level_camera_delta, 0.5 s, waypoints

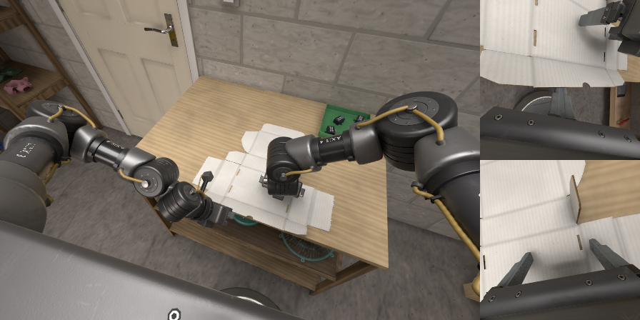R 143 644 381, 17 88 44, 93 0 -36, 110. L -31 631 275, 53 82 20, 78 -38 -50, 0. Base. Head 15 52. Camera 662, 0 79 61, 100 0 0

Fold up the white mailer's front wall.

R500511500498499501501 L512474543500500499500 B500500500
